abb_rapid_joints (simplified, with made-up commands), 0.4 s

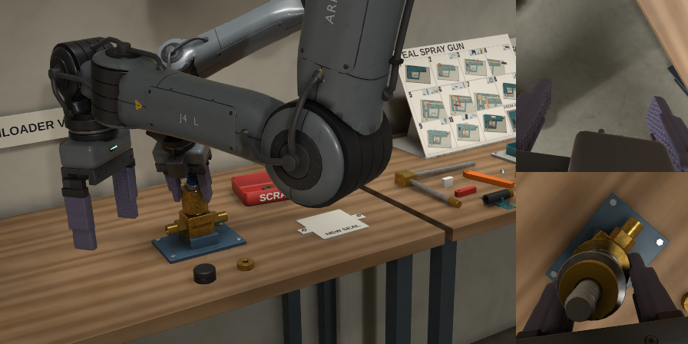R joints 36 23 -50 55 -61 -65 -7, 506 -298 962, 4 -36 -93, -99 -13 0, 50. L joints 6 -3 -20 95 -4 -102 24, 439 91 1071, 0 0 -100, 0 -100 0, 94. Torso joints 729. Base. Camera -50 794 1421, 34 -88 -33, -94 -34 -5
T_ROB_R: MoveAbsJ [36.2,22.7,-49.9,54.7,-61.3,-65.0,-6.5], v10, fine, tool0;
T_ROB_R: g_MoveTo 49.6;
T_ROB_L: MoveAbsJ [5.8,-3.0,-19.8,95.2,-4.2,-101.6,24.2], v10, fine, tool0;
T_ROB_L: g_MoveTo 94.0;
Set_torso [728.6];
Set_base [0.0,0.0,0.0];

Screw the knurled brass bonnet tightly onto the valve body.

T_ROB_R: MoveAbsJ [44.0,9.7,-24.7,22.9,-51.1,-76.0,12.2], v400, fine, tool0;
T_ROB_R: g_MoveTo 39.6;
T_ROB_L: MoveAbsJ [5.9,-3.1,-19.8,95.2,-4.2,-101.8,24.2], v10, fine, tool0;
Set_torso [727.3];
